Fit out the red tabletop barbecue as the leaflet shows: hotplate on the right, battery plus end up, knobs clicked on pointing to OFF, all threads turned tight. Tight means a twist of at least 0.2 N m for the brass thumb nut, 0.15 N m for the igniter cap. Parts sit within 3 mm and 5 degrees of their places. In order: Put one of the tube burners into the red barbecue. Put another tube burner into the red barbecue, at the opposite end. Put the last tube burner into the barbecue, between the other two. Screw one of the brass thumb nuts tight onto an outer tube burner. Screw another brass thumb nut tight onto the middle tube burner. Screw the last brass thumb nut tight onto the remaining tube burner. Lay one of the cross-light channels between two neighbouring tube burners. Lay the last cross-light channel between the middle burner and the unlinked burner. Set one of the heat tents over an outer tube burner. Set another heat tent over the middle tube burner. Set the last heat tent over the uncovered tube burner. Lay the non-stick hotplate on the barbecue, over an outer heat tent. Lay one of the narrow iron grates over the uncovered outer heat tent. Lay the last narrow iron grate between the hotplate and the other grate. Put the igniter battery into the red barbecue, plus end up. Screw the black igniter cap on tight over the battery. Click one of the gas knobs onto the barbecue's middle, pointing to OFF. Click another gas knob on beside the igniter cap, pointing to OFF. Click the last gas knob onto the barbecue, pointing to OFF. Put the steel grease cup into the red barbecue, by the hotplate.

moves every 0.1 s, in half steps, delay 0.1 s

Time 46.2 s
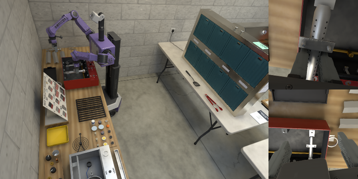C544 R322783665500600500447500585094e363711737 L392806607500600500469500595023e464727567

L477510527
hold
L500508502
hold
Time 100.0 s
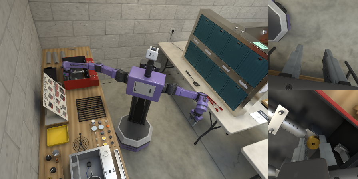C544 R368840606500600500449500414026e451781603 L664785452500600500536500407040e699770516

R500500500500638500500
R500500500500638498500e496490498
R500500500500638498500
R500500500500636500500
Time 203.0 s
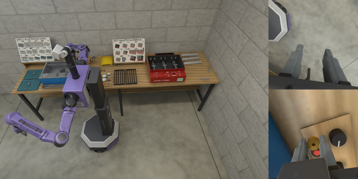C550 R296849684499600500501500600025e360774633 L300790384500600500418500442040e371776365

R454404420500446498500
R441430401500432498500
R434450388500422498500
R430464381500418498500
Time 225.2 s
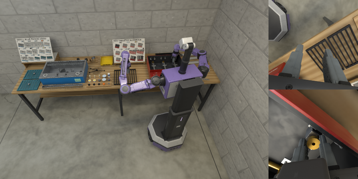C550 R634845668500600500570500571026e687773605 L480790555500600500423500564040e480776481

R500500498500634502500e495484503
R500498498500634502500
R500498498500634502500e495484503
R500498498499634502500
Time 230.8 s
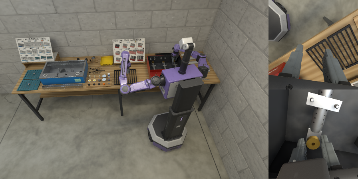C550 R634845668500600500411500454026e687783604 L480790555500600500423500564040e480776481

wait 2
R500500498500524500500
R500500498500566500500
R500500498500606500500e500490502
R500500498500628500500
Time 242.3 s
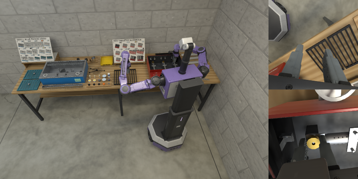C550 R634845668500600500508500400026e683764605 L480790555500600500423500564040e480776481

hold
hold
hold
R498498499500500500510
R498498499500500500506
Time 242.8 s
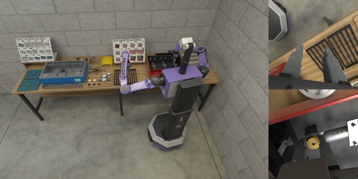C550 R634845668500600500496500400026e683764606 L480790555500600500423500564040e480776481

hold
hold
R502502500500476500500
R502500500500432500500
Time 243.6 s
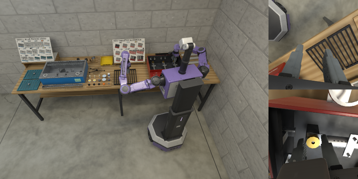C550 R634845668500600500545500411032e684765605 L480790555500600500423500564040e480776481

R502502500500366500500
R500500502500366500500e506524501
R500500500500366500500
R500500500500366500500
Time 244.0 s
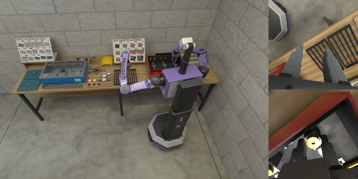C550 R634845668500600500596500471032e686769605 L480790555500600500423500564040e480776481

R500500500500366500500e505518497
R500500500500366500500
R500500500500366498500e503526497
R500500500502366500500
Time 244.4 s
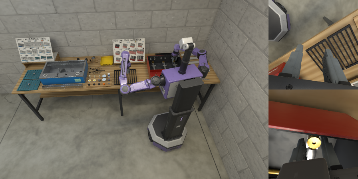C550 R634845668500600500587500549032e687773605 L480790555500600500423500564040e480776481

R502500500502366500500
R502500500500366500500e502516500
R500500500500366498500
R500500500500366500500
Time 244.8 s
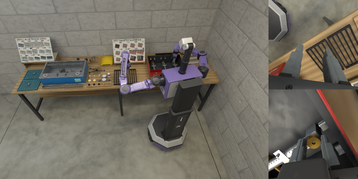C550 R634845668500600500525500597032e687776605 L480790555500600500423500564040e480776481

R500500500500366500500e501518498
R500500500500366500500
R500500500502366500500
R500500500502366500500e501520498
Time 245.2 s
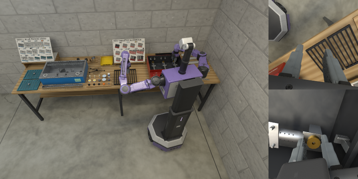C550 R634845668500600500448500585032e687779605 L480790555500600500423500564040e480776481

R500500500500366500500
R500500498500366500500
R500500500500366500500e500514498
R500500500500366500500
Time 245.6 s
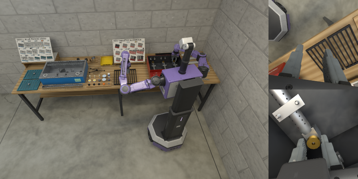C550 R634845668500600500402500521032e687781604 L480790555500600500424500564040e480776481

R500500500500390500500
R500500500500434500500
R500500500
hold
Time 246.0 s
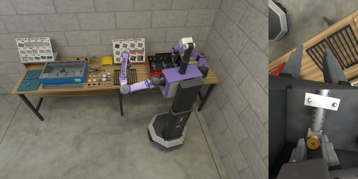C550 R634845668500600500410500456032e687783604 L480790555500600500423500564040e480776481

R500500500500500500500
hold
hold
R500500500500500500489
hold
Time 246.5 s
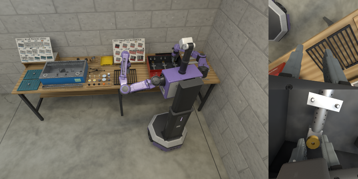C550 R634845668500600500411500454031e687783604 L480790555500600500423500564040e480776481

hold
hold
R500500498500524500500e500504500
R500500498500566500500
R500500498500604500500
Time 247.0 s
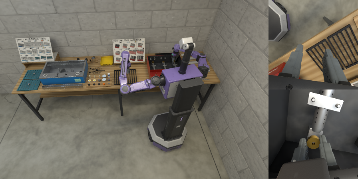C550 R634845668500600500410500456026e687783604 L480790555500600500423500564040e480776481

R500500498500626500500e500488502
R500500498500630500500
R500500498500632500500e500488502
R500500498500630500500
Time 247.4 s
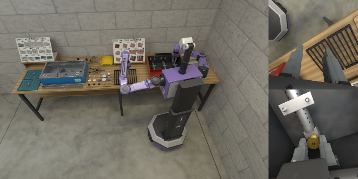C550 R634845668500600500402500521026e687781604 L480790555500600500423500564040e480776481

R500500500500632500500e500488500
R500500500500630500500
R500500498500632502500
R500498498500632502500e500486502
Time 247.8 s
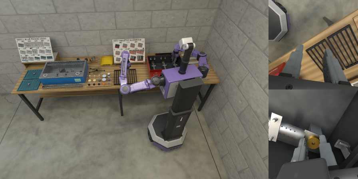C550 R634845668500600500446500584026e687779605 L480790555500600500423500564040e480776481

R500498498500632502500
R500498498498632500500
R500498498498630500500e495484503
R500498498498632500500
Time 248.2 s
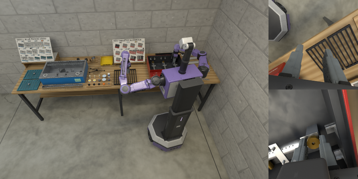C550 R634845668500600501522499598026e687776605 L480790555500600500423500564040e480776481

R500498498500630500500e498488500
R500498498500632500500
R500498498500632500500
R500498498500632500500e496482501
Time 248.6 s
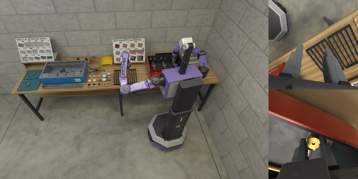C550 R634845668500600500585500553026e687773605 L480790555500600500423500564040e480776481

R500498498500632500500
R500498498500630500500
R500498498500630502500e493482504
R500498498500630502500
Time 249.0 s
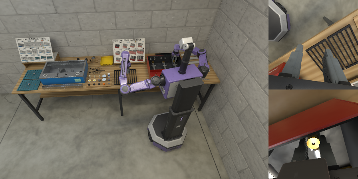C550 R634845668500600500597500477026e685769605 L480790555500600500423500564040e480776481

R500498498500632502500e498488500
R500498498500632500500
R500498498500632500500
R500498498500608500500
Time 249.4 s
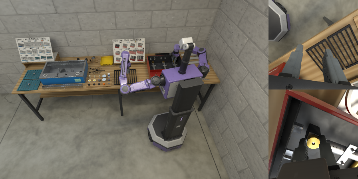C550 R634845668500600500553500415026e684767605 L480790555500600500423500564040e480776481

R500498500500566502500
hold
R500498498500506500500
hold
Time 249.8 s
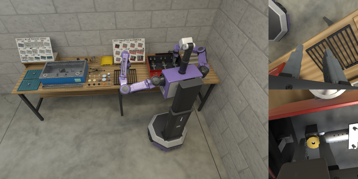C550 R634845668500600500507500400025e683763606 L480790555500600500423500564040e480776481

hold
hold
R501498498500500500510
R501498498500500500507
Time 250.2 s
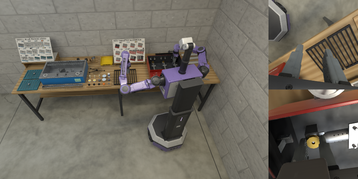C550 R634845668500600500506500400024e683763606 L480790555500600500423500564040e480776481

hold
hold
R500500502500474500500e504512501
R500500502500432500500
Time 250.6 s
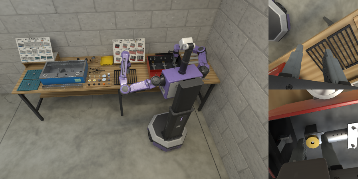C550 R634845668500600500506500400031e683763605 L480790555500600500423500564040e480776481

R500500500500392500500e512524499
R500500500500372500500
R500502498500366500500
R500500500500364500500e508524500
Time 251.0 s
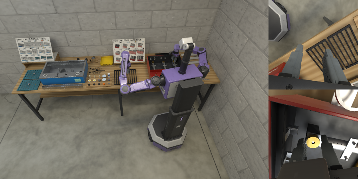C550 R634845668500600500555500416031e685766605 L480790555500600500423500564040e480776481

R500500500500388500500
R500500500500432500500
hold
R500500500
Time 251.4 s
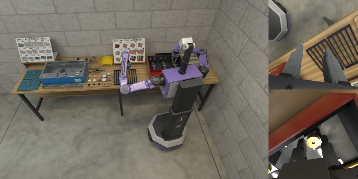C550 R634845668500600500595500470031e686770605 L480790555500600500423500564040e480776481

hold
R500500500500500500500
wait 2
R500498500500500500483
hold
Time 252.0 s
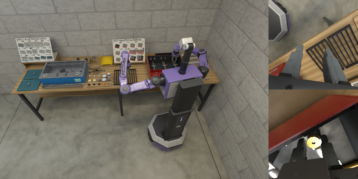C550 R634845668500600500596500472031e686770605 L480790555500600500423500564040e480776481

hold
hold
R500498500500518500500
R500498500500548500500
R500498500500578500500e496490501
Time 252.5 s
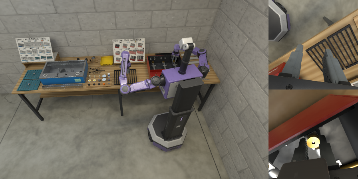C550 R634845668500600500596500470026e686769605 L480790555500600500423500564040e480776481

R500498500500592500500
R500498500500596500500
R500498500500598500500e494488501
R500498500500582500500
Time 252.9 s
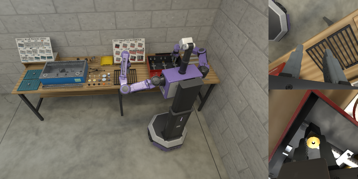C550 R634845668500600500570500429026e685767605 L480790555500600500423500564040e480776481

R502498500500550500500
hold
R502500500500504500500
hold
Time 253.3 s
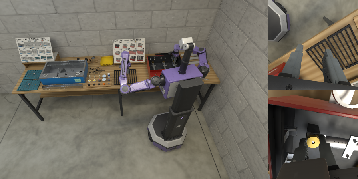C550 R634845668500600500540500409025e684766606 L480790555500600500423500564040e480776481

hold
R500500500500522500500
R500500500500546500500
R500500500500564500500
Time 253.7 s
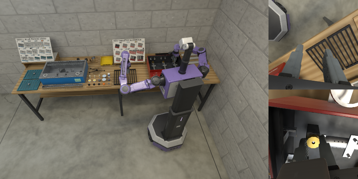C550 R634845668500600500534500406024e684766606 L480790555500600500423500564040e480776481

R500500500500566500500
R502500500500548500500
R502500500500528500500
hold
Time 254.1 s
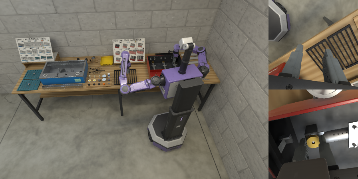C550 R634845668500600500503500400024e683763606 L480790555500600500423500564040e480776481

hold
hold
R500500498500504500510
R500500498500504500507
hold
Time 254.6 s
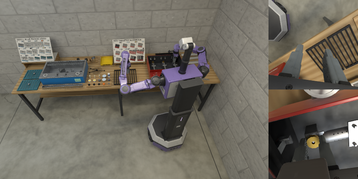C550 R634845668500600500501500400026e683763606 L480790555500600500423500564040e480776481

hold
R500490502500500500500e504502499
R500476500e508498498
R502448500
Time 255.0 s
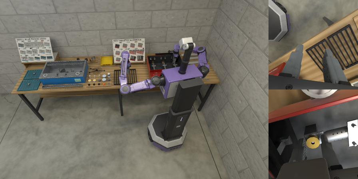C550 R634845668500600500499500400031e683763605 L480790555500600500423500564040e480776481

R502416500
R512390499500496500500
R530382495500490500500e534448479
R561400489500480500500e556464476
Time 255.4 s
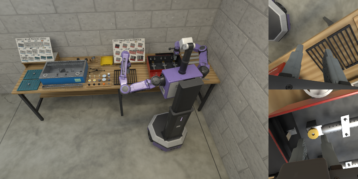C550 R634833668500600501500501400031e685758604 L480790555500600500423500564040e480776481

R593436486500470500500e579484469
R619476484498462499500e590502462
R627508482498460499500e591516460
R629526481498458499500e588526456
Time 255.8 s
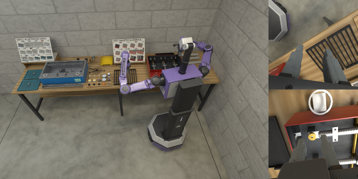C550 R647819666500600501515501401031e697753599 L480790555500600500423500564040e480776481

R629534481500458500500e585532453
R629536481500458500500e577536453
R629538481500460498500
R629536481500460498500
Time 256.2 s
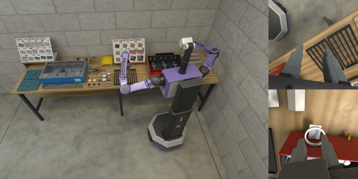C550 R670824663499600501539501408031e712758591 L480790555500600500423500564040e480776481

R627536482500460498500
R627536480500460500500
R627536480498460499500
R627536482500460498500
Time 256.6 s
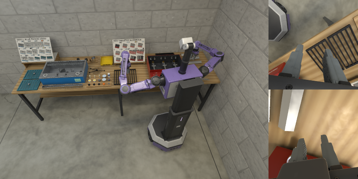C550 R692831660500600501560501420031e723763582 L480790555500600500423500564040e480776481

R627534482500458498500
R627536482500458500500
R627534482500460500500
R627536482500460500500
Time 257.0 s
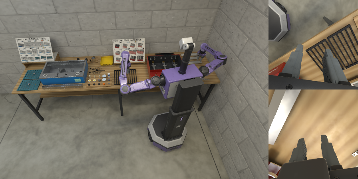C550 R714837656500600500578500438031e729767575 L480790555500600500423500564040e480776481

R627534482500460498500
R619534482500462498500
R603532485500466498500
R576530490502474500500
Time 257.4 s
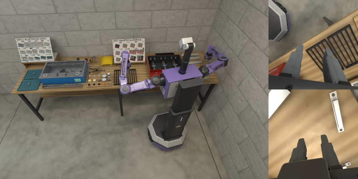C550 R736843653500600500591500458031e731770572 L480790555500600500423500564040e480776481

R544526494
R518518498
R504510499
hold
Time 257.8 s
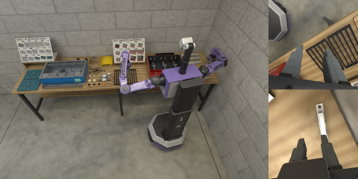C550 R746848652499600500595501468031e730771572 L480790555500600500423500564040e480776481

hold
hold
R503490497500498500500
R510486491
